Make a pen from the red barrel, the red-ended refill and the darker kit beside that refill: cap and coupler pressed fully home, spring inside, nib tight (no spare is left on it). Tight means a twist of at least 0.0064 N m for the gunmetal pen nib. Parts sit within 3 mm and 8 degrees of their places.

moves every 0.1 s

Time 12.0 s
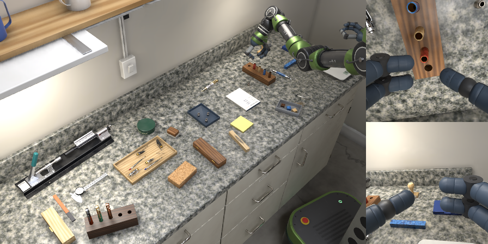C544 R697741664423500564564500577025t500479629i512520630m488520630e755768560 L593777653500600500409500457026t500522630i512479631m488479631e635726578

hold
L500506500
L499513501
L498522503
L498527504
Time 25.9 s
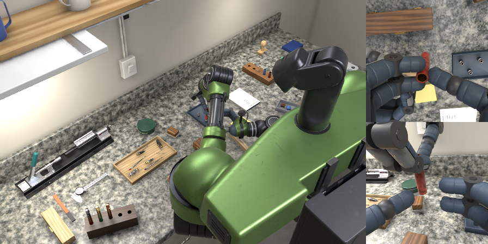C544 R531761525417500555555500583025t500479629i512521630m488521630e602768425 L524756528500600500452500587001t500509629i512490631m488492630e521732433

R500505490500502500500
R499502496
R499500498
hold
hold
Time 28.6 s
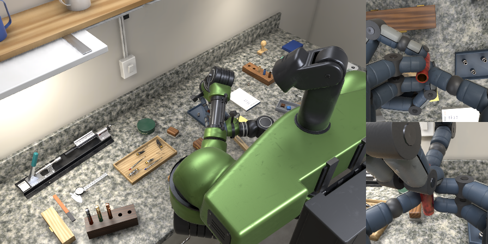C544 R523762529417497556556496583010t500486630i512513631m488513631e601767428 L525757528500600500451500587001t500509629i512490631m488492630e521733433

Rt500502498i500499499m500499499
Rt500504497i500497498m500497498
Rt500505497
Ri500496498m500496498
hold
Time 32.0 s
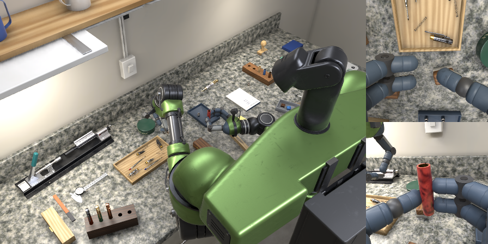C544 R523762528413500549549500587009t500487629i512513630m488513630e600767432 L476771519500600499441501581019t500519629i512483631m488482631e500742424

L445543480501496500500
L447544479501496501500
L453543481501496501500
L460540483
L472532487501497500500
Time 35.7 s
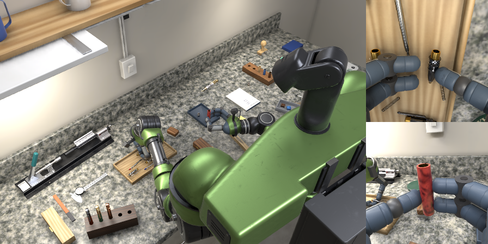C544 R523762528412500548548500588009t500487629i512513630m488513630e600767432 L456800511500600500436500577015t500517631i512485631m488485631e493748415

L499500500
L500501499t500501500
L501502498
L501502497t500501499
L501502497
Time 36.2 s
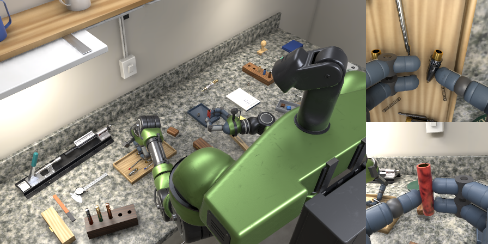C544 R523762528412500548548500588009t500487629i512513630m488513630e600767432 L456800511500600500436500577015t500517630i512485631m488485631e493748415

L501501497
hold
Lt500499500
L500501499t500499500
L500502499
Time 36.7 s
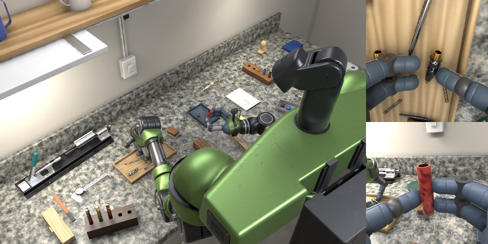C544 R523762528412500548548500588009t500487629i512513630m488513630e600767432 L456801510500600500436500577015t500517630i512485631m488485631e493749414

hold
hold
hold
hold
hold
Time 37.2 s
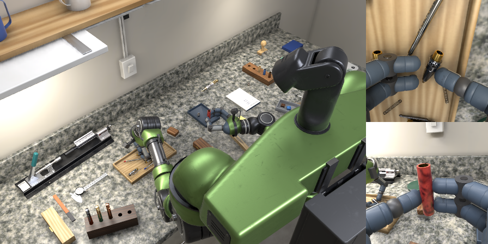C544 R523762528412500548548500588009t500487629i512513630m488513630e600767432 L456801511500600500436500577014t500516629i512485630m488485631e493748415

hold
hold
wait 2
Rt500503499i500495497m500496498 L500500499t500500501
L500499498i500499501
L499499498
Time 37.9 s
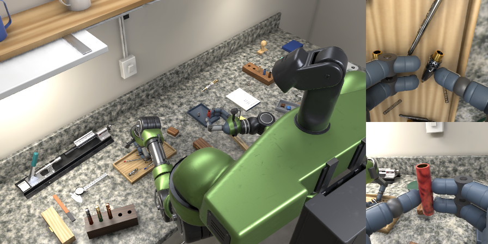C544 R523762528412500548548500588009t500486630i512512630m488512630e600767432 L456801511500600500436500577014t500516630i512485631m488485631e493748415

L498499497
Rt500504498i500497499 L498500497
L498501497
Lt500501500
hold
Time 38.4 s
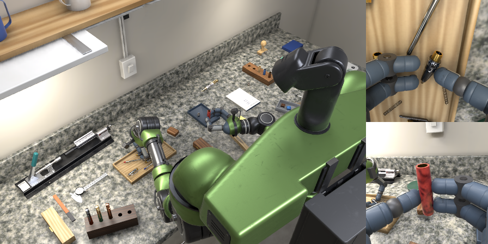C544 R523762528412500548548500588009t500486630i512512630m488512630e600767432 L455801510500600500436500577014t500516630i512485631m488485631e493749414

hold
Lt500496500i500504500m500504500
Lt500495500i500505500m500505500
Lt500495500i500505500m500505500
Lt500495500i500505500m500505500
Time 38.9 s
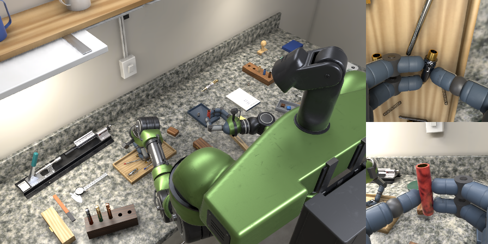C544 R523762528412500548548500588009t500486630i512512630m488512630e600767432 L455801510500600500436500577006t500512630i512489631m488489631e493749414

Lt500499500i500501500m500501500
Lt500498498i500502498m500502498
Lt500497498
Li500503498m500503498
Lt500496498
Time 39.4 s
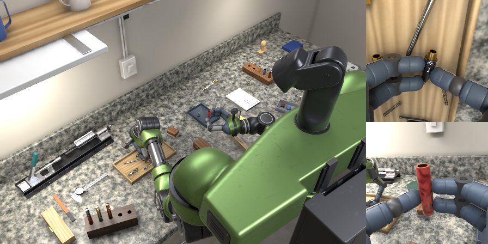C544 R523762528412500548548500588009t500486630i512512630m488512630e600767432 L455801510500600500436500577005t500511629i512489630m488490630e493749414

hold
hold
hold
hold
L500498499
L500496499
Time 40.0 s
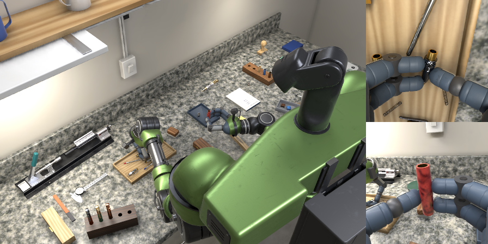C544 R523762528412500548548500588009t500486630i512512630m488512630e600767432 L455801510500600500436500577004t500511629i512489630m488490630e493749414

L500494499
L500493499
L500491499
L500489499
Rt500505497i500497499 L500487499
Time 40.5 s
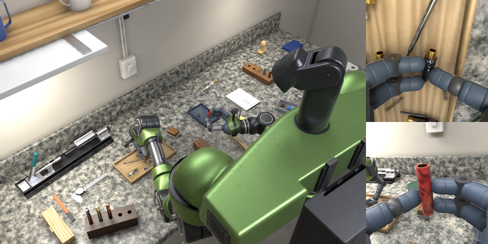C544 R523762528412500548548500588009t500486630i512512630m488512630e600767432 L455799510500600500436500577003t500510628i512489630m488490630e493749414

L498488501499499502500
L496490504497498504500
L493493509495497506500
L490496512493496508500
L489499513492495509500
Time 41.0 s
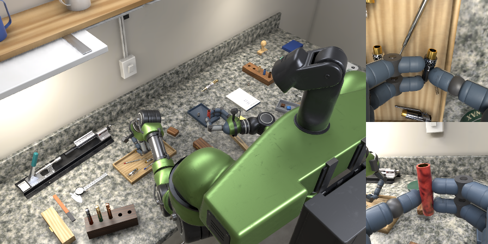C544 R523762528412500548548500588009t500487629i512513630m488512630e600767432 L453795512495600495434500575003t500510628i512489630m488490630e493745419

L489500512493495508500
L493502508495497506500
L496503504
L498504500
L499504499
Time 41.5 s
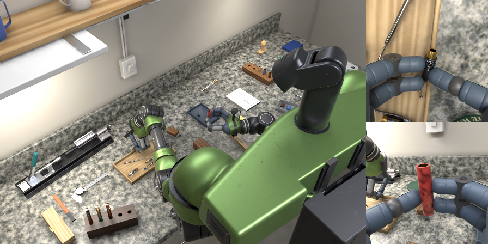C544 R523762528412500548548500588009t500487629i512513630m488512630e600767432 L450796516488599488431500573003t500510628i512489630m488490630e493739426

hold
L500501499
hold
hold
Lt500499500m500502500
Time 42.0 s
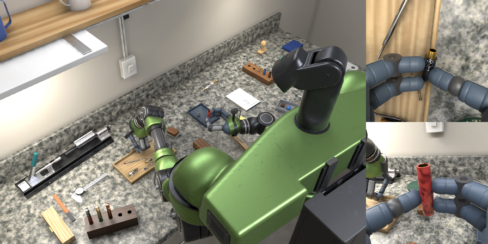C544 R523762528412500548548500588009t500487629i512513630m488512630e600767432 L450797516488599488431500573003t500510628i512489630m488490630e493739426

Li500501500m500501500
Lt500501500i500499500m500499500
Lt500502500i500498500m500497500
Lt500503500i500496500m500496500
hold
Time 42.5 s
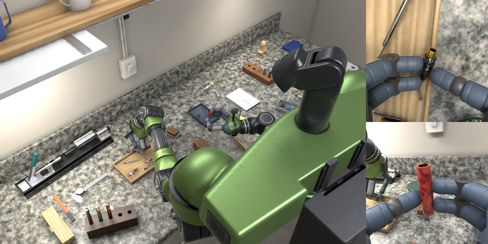C544 R523762528412500548548500588009t500487629i512513630m488512630e600767432 L450797516488599488431500573009t500513629i512487630m488487631e493739426

Lt500503500i500498500
hold
Lm500499500
hold
hold
L499500498501500499500
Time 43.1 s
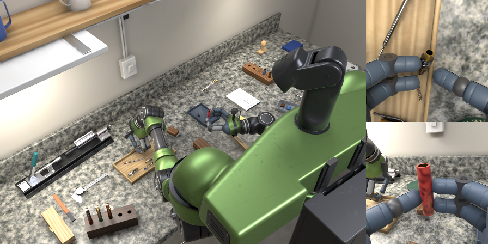C544 R523762528412500548548500588009t500487629i512513630m488512630e600767432 L450797516488599488431500573013t500515629i512486631m488485631e493739426

L498501498502500498500
L498502497503500497500
L498502497503500497500
L499502497
hold
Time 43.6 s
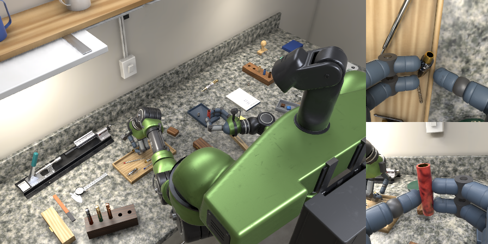C544 R523762528412500548548500588009t500487629i512513630m488512630e600767432 L450798515491599491431500573013t500515629i512485631m488485631e492740424

hold
hold
hold
hold
hold
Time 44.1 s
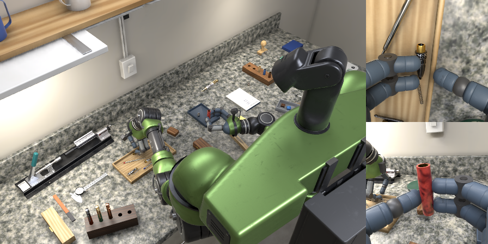C544 R523762528412500548548500588009t500487629i512513630m488512630e600767432 L450798515491599491431500573013t500515629i512485631m488485631e492740424

hold
Lt500496501i500505500m500505500
hold
Lt500495500i500505500m500505500
Lt500502500i500505500m500505500
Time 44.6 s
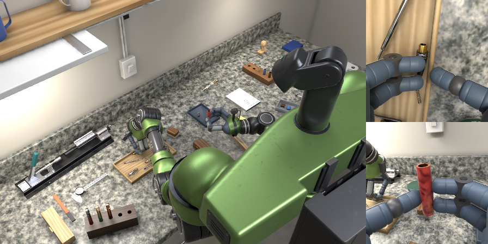C544 R523762528412500548548500588009t500487629i512513630m488512630e600767432 L450798515491599491431500573004t500511630i512490631m488490631e492740424

Li500505500m500505500
Lt500503500i500505500m500505500
Lt500497499i500500499m500500499
Lt500494498i500500499m500500499
Lt500495500i500502500m500502500
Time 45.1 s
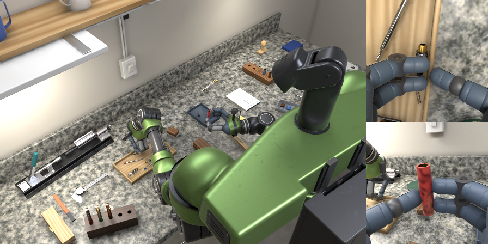C544 R523762528412500548548500588009t500487629i512513630m488512630e600767432 L450798515491599491431500573000t500510629i512494630m488494630e492740424

Lt500496501
Lt500499500i500501500m500501500
Lt500498498i500501498m500502498
hold
Lt500499499i500500499m500501499
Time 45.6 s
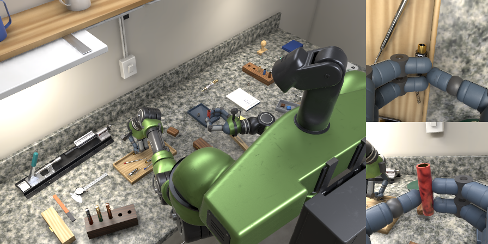C544 R523762528412500548548500588009t500487629i512513630m488512630e600767432 L450798515491599491431500573000t500508628i512496629m488495630e492740424

Lt500503500i500495501m500496500
Lt500507501i500490502m500491501
Lt500508502i500489502m500490501
Lt500506501i500492501
Lm500496500
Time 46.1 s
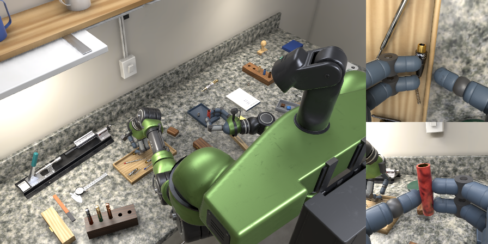C544 R523762528412500548548500588009t500487629i512513630m488512630e600767432 L450799515491599491431500573014t500516629i512485631m488485631e492740424

hold
Rm500497499
L500499499
hold
hold
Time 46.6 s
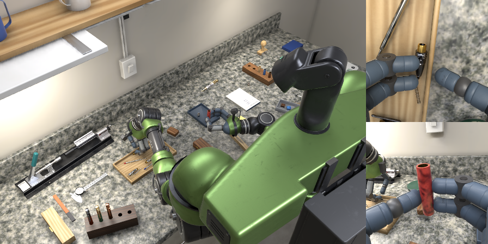C544 R523762528412500548548500588009t500487629i512513630m488513630e600767432 L450798515491599491431500573016t500517629i512484631m488484631e492740424

hold
L500497499
L500494498
L500491498501500499500
L500490496
L500491490504500497500
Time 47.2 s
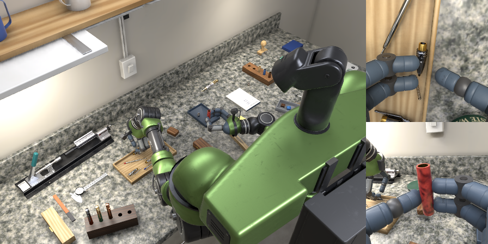C544 R523762528412500548548500588009t500487629i512513630m488513630e600767432 L450796515492599492431500573016t500517629i512484631m488484631e492740424

L501493484506500495500
L501496480507499493500
L501497481506500493500
L500498486504500495500
hold
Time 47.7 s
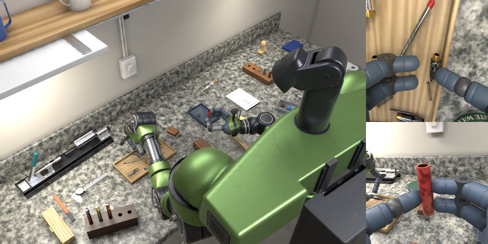C544 R523762528412500548548500588009t500487629i512513630m488513630e600767432 L450795509499600499431500573016t500517629i512484631m488484631e491747416

hold
hold
hold
L501502499
L501504499
L501507499
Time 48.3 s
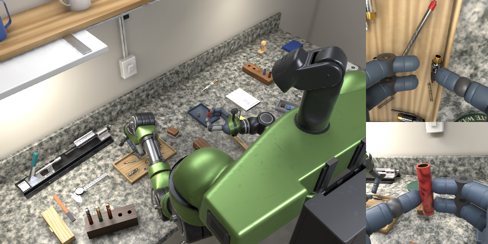C544 R523762528412500548548500588009t500487629i512513630m488513630e600767432 L450795509500600500431500573016t500517629i512484631m488484631e491748415

L501507499
L502506498
L503503497
L504502495
L505500494
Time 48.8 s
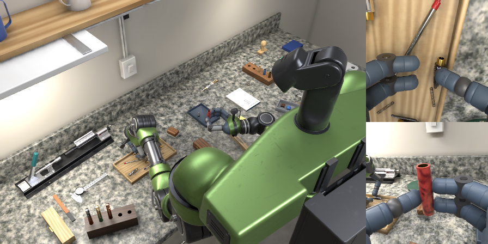C544 R523762528412500548548500588009t500487629i512513630m488513630e600767432 L451798508500600500431500573016t500517629i512484631m488484631e492748414

L506500494
L507500493
L507500493
L507500493
L507499493
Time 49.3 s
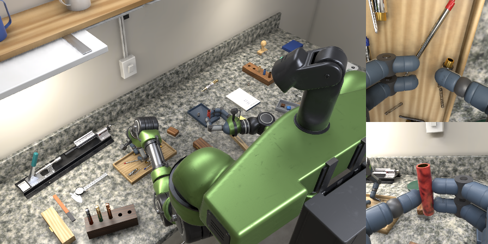C544 R523762528412500548548500588009t500487629i512513630m488513630e600767432 L453798506500600500431500573016t500517629i512484631m488484631e493750412

L506497494
L503494497
L500491500
L497489504
L495490505
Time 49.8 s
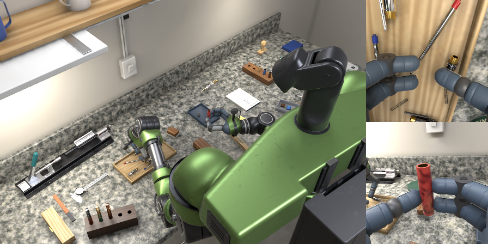C544 R523762528412500548548500588009t500487629i512513630m488513630e600767432 L454796506500600500431500573016t500517629i512484631m488484631e494751411

L496493504
hold
hold
hold
hold
L497501501
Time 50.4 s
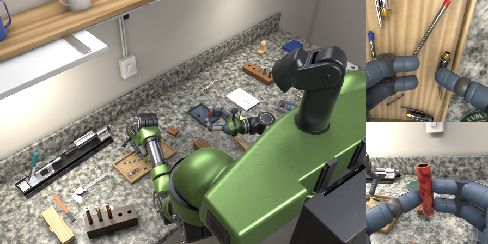C544 R523762528412500548548500588009t500487629i512513630m488513630e600767432 L453794507500600500431500573016t500517629i512484631m488484631e493749413

L494503503
L492505504
L491506504
L493506503
L496506501
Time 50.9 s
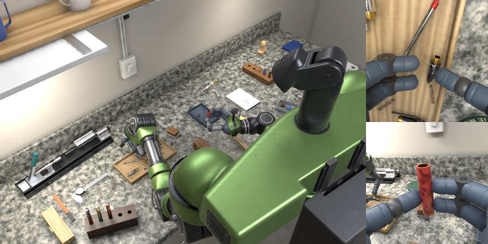C544 R523762528412500548548500588009t500487629i512513630m488513630e600767432 L450797509500600499431500573016t500517629i512484631m488484631e491748415

L500505499
L502504498501500500500
L503503497
L503502496
L503502496
